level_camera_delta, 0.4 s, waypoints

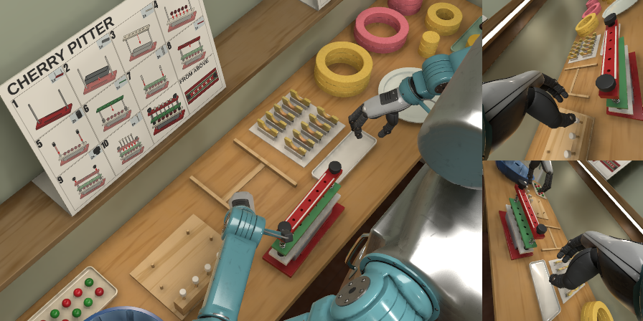R 306 1180 919, -7 100 0, -100 -7 4, 37, tips 15 21 124, 24 73 125, 7 73 125. L 6 1209 683, 0 100 5, 12 5 -99, 37, tips 15 -21 124, 24 -72 125, 6 -73 125. Base. Camera 1383, 0 82 58, 100 0 0

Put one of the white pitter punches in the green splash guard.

R500500500500500500499t500500500i500500500m500500500 L471560502502448501499t500500500i500500500m500499500
